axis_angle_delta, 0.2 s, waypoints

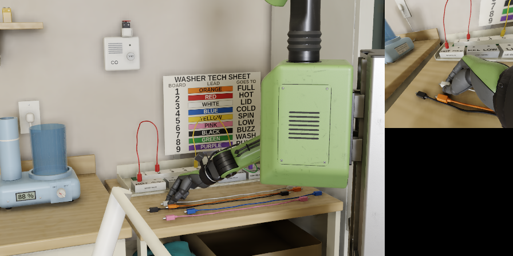R 456 -447 14, 58 38 -72, 54 -84 0, 3, tips 16 34 125, 16 59 127, 6 44 74, -10 41 66. Base. Camera 30 1053 542, 22 -96 -19, -97 -23 -1

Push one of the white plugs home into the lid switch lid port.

position: -0.1 0.0 -0.2; rotation: -0.04 0.90 -0.44 0.2; gripper: 0.0; thumb: -0.1 0.4 -0.2; index: 0.0 -0.5 -0.2; middle: 0.0 0.0 0.0; ring: 0.0 0.0 0.0
base: 0.0 0.0 0.0
